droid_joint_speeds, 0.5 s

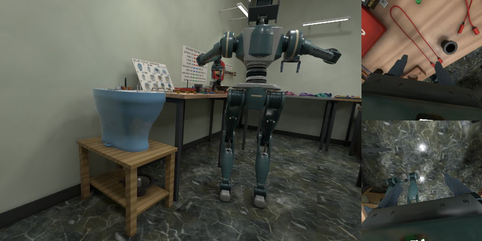R joints 57 66 -39 126 92 -114 55, 346 -297 1023, -1 0 -100, 0 -100 0, 110. L joints 67 45 -54 81 70 -106 44, 531 319 956, -1 0 -100, 27 -96 0, 71. Torso joints 394. Base. Camera -1413 159 846, 95 25 -18, 26 -96 5

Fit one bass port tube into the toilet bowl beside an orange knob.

[0.00, 0.00, 0.00, 0.00, 0.00, 0.00, 0.00, 0.00, 0.13, -0.23, -0.10, -0.21, -0.04, 0.01, 0.68, 0.36, 0.002, 0.000, 0.000, 0.000]
